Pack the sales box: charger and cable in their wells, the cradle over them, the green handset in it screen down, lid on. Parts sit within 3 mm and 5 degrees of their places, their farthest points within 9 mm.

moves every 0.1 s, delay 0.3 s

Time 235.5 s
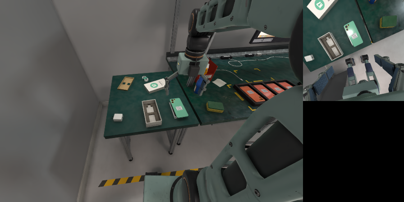C546 R539589343500600500600500497138e535500259

hold
B501501500
B502505500
B504510500
B506514500
B508518501
B510523501
B512527501
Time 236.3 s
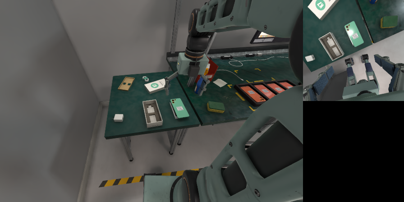C546 R538589343500600500600500497138e534500259

B513530500
B514532500
B515535501
B516536501
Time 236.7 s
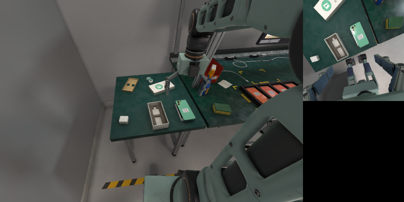C546 R538589343500600500600500497138e535500259

B516537501
B517538501
B516537501
B516537500
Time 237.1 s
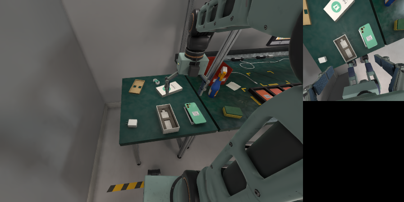C546 R538589343500600500600500497138e532500260

B515535500
B514532501
B513530501
B512527501
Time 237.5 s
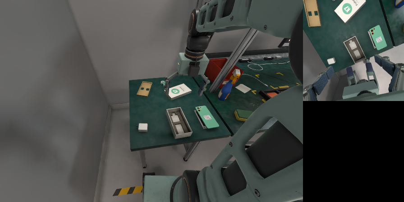C546 R539589343500600500600500497138e535500259

B510523500
B509519500
B507515500
B504510501
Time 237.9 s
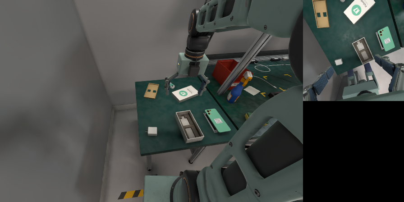C546 R539589343500600500600500497138e535500259

B502506501
hold
hold
hold
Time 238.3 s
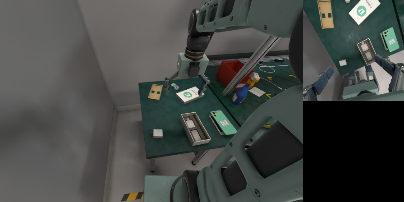C546 R539589343500600500600500497138e535500258

hold
hold
hold
hold
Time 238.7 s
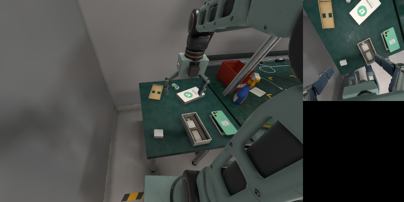C546 R539589343500600500600500497138e535500259

hold
R499501500500500500460
R495507497500500500460
R490514493500500500460
R500500500500500500460
R505493503500500500460
R504496502500500500470
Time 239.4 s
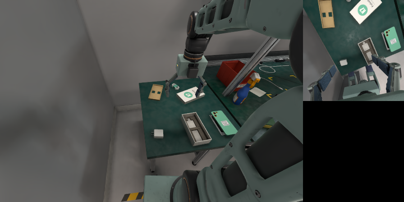C546 R537591342500600499600500496119e535500258

hold
hold
hold
hold
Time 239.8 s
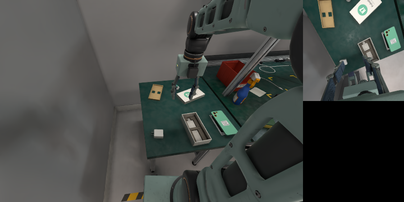C546 R538590343500600500600500497068e535500258

R500501500e500496502
Re500491503
Re500488504
Re500486505
R500501500e501483506
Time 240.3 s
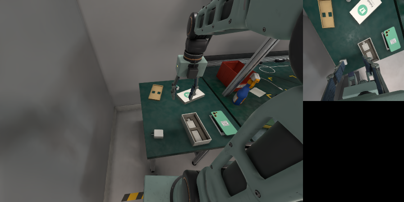C546 R538592343500600500600500497068e535500259

Re501481507
Re500481507
R500500500e500482507
Re500483507
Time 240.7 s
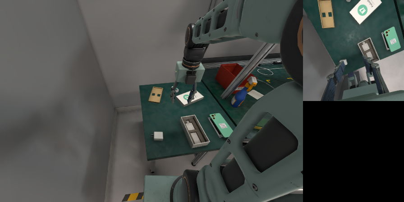C546 R538600343500600499600500497068e535501261

R500499500e501484506
Re501487505
Re500491504
hold
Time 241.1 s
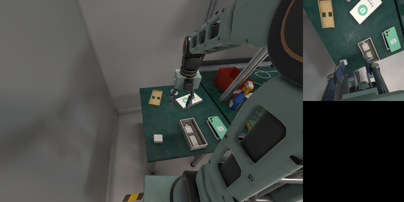C546 R538607343500600499600500497068e535502264

hold
hold
hold
R498507499500498500492
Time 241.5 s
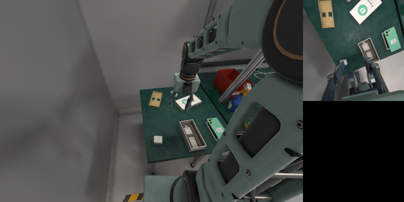C546 R538610343500600500600500497068e535501265

R496516498500495500500
R495524498500487500500
R494528497500479501500
R492530496500473501500
R490530494500470500500
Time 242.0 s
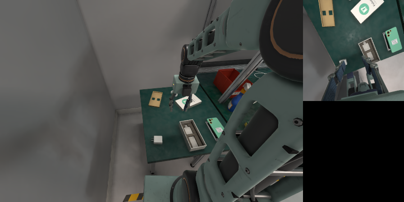C546 R537613343500600500600500500059e535501267

R488529493500470500500
R487528491501470500500
R485526489501470500500
R482523488500469501500
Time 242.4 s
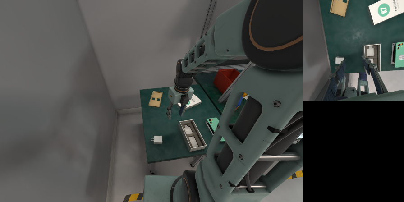C546 R534626341500600499593501537060e535502273

R480521486500469501500
R479519485500470500500
R478518483500470500500
R478518483500470501500
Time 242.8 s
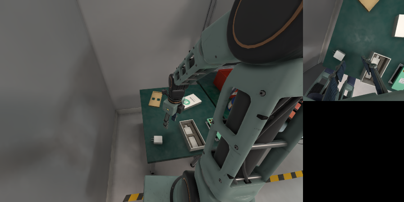C546 R527638337500600499566501575060e534504278

R480518484500474501500
R482517486500479501500
R486515490500487500500
R491513494500494500500
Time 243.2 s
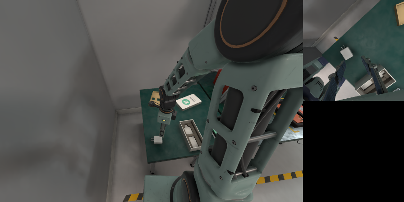C546 R517647329500600499521501598060e532506283

R496509498
R500507499
R500504500
R500502500
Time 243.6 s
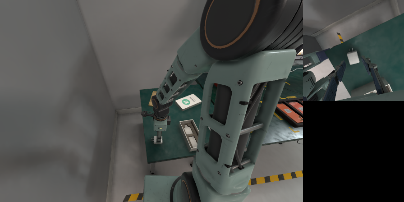C546 R512653326500600499504501600060e531507287

R500501500
hold
hold
hold
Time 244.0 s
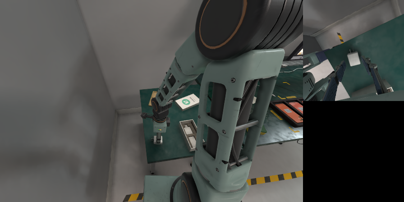C546 R511655325500600499504501600060e530508289

R501504500
R501507500501500500500
R501509500
R501509500
R500510500
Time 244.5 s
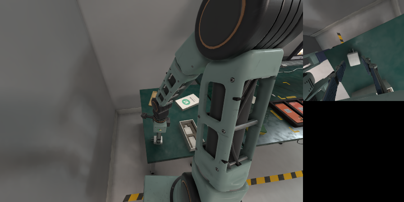C546 R512656325500600499505501600060e530509291

R500509500
R500506500
R500504500
hold
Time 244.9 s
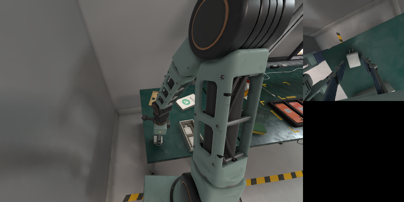C546 R512660325500600500505500600060e529510294

hold
hold
R500500500500500500480
hold
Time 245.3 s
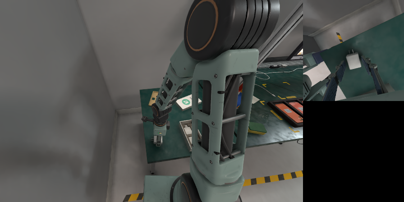C546 R512662325500600500504500600060e528511296

hold
hold
hold
hold
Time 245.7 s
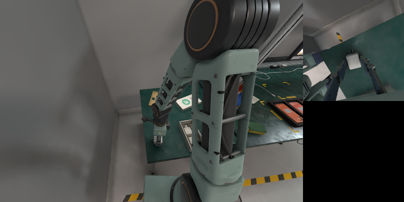C546 R512662325500600500504500600046e528511296

R500498500500500500495
R501491500500501500500
R502482501500503500500
R507471502500510500500
R514465505500519500500
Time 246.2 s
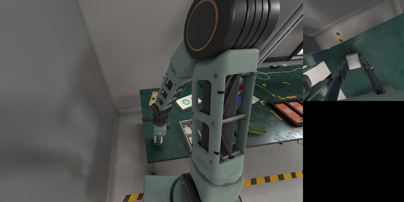C546 R512661325500600500504500600044e528510294

R525469508499526500500
R534477512499530500500
R541487514500533500500
R543495514500532499500
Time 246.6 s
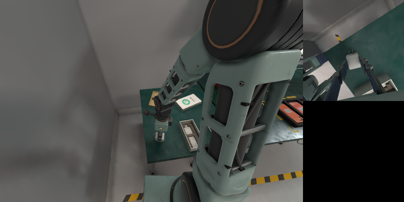C546 R515650326500600501520499598043e532506284

R543498515500532499500
R543500515500532499500
R543500514500532499500
R543500514500531500500
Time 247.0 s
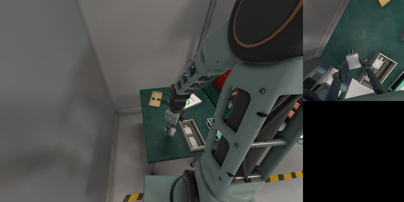C546 R534644332499600500567500574043e537504280

R541501513500528500500
R538503512500523499500
R528506509500515499500
R518507506
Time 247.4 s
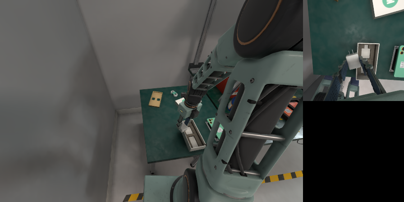C546 R550643338499600500592501539043e540506284

R508507503501502499500
R502506501
R499505500500500500500
R500503500
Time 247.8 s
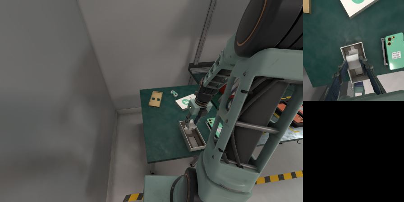C546 R563646341499600500599501517043e544508289

hold
hold
R499500500
hold
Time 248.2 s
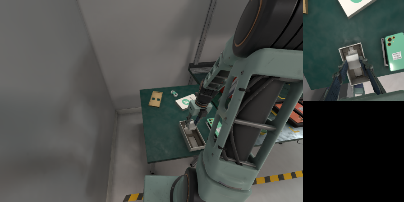C546 R563648342500600500599500516043e545509291

R500501500
R499507500
R498515501
R499521501
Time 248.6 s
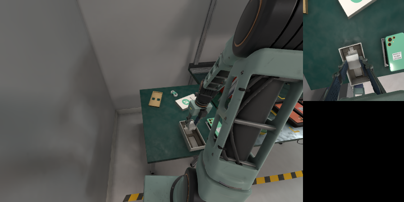C546 R563648342500600500599500516043e545509291

R500523500
R500518500
R499513500
R499509500
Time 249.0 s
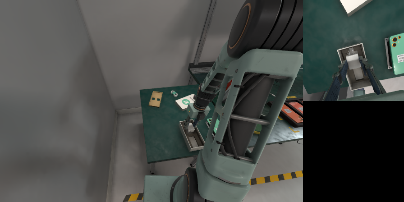C546 R563655342500600500599500516043e546512296

R500506500
hold
hold
R500500500
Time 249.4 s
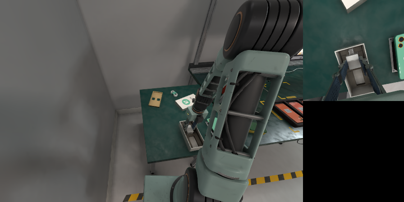C546 R563661342500600500599500516043e548515300

hold
R500500500500500500510
R500500500500500500506
hold
hold
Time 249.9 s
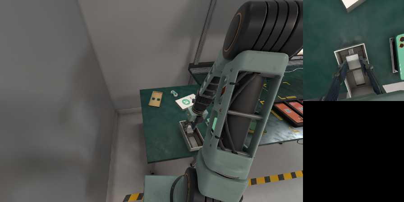C546 R563661342500600500599500516044e548515301

R500498500
R500492500
R500483500
R500470500
R500463504500499500500
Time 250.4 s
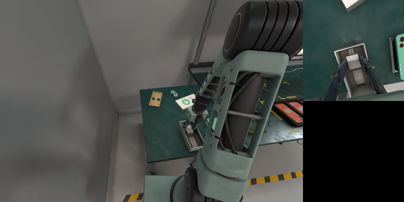C546 R563660342500600500599500516050e547515300

R498472520500498500500
R496486538500497500500
R494498549500495501500
R494503553501493501500
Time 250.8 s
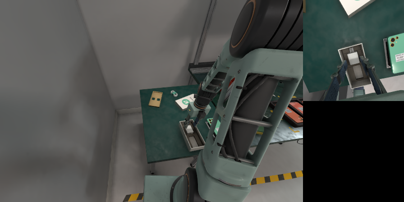C546 R563647344500600501599500517050e545510292

R494506554502492501500
R494506553502492501500
R493506554503492501500
R494506553503492501500
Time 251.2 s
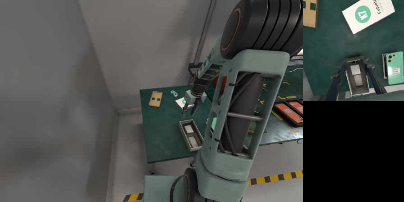C546 R561646365499600501597501525050e546517305

R494506553503492501500
R494506554503492501500
R494506554503492501500
R494506553504492501500
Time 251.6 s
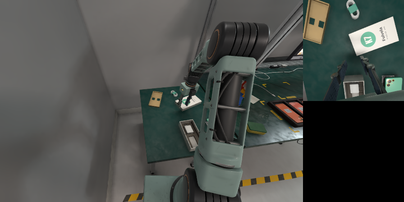C546 R558649388497600503593502537050e548529318

R494506554504492501500
R496506552503492501500
R496507548503494500500
R497508541503496500500
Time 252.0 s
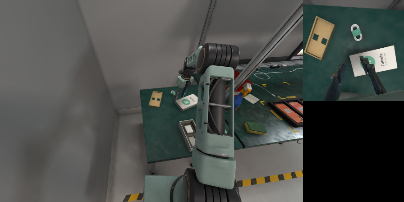C546 R556651408495600505588502547050e549542327

R498508528
R500509516
R500507508
R500506504
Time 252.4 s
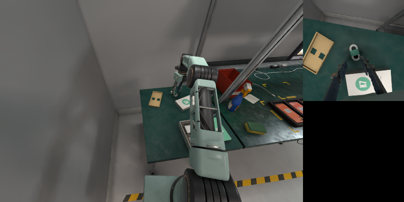C546 R554654430494600507583501556050e548571340

R500504501
R500502501
hold
hold
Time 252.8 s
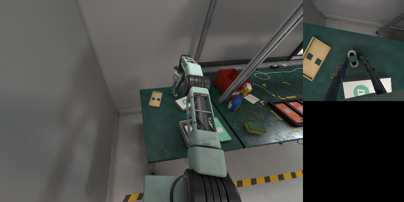C546 R553657433494600508583500556050e548576341

R500500500
hold
hold
R499504501
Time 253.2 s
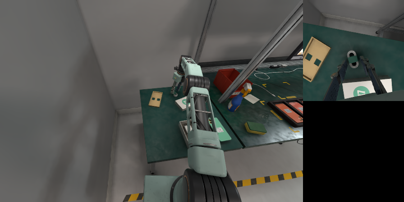C546 R553658433494599508583500556050e548576341

R498507501
R498510501
R499509500
R500507500499500501500
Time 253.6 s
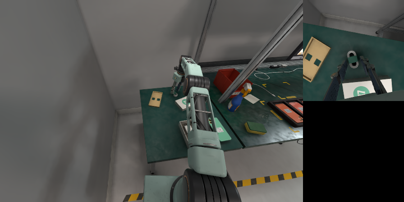C546 R553658433494599508583500556050e548577341

R500504500
R500503500500500500500
hold
hold
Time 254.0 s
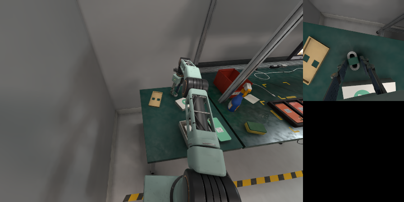C546 R553662433494600508583501556050e548581341

hold
R500500500500500500483
R500500500
hold
